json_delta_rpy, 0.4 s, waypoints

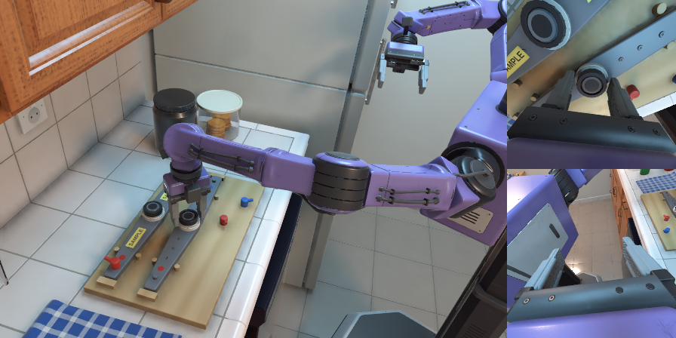R 306 -26 312, -40 80 -44, 90 44 -1, 94. L 559 502 60, 0 0 -100, -42 -91 0, 55. Camera 46 1003 742, 45 -66 -60, -79 -60 8

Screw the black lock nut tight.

{"right": {"rotation": {"roll": 0.0, "pitch": 0.0, "yaw": -0.1}}, "left": {"position": {"x": -0.5, "y": 0.0, "z": -0.5}, "rotation": {"roll": 0.4, "pitch": -0.3, "yaw": 59.6}}}
